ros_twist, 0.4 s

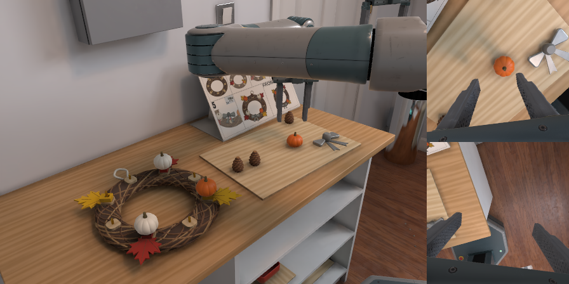R 512 -290 280, -1 0 -100, -34 -94 0, 128. L 514 114 115, 0 1 -100, -59 -81 0, 66. Base. Camera -156 850 576, 73 -48 -49, -57 -82 -5

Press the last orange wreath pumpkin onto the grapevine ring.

right_twist: {linear: {x: 0.000, y: 0.001, z: 0.000}, angular: {x: 0.00, y: 0.00, z: 0.00}}
right_gripper: {position: 0.128}
left_twist: {linear: {x: -0.004, y: -0.010, z: -0.050}, angular: {x: 0.00, y: 0.00, z: 0.00}}
left_gripper: {position: 0.066}
cmd_vel: {linear: {x: 0.000, y: 0.000}, angular: {z: 0.000}}
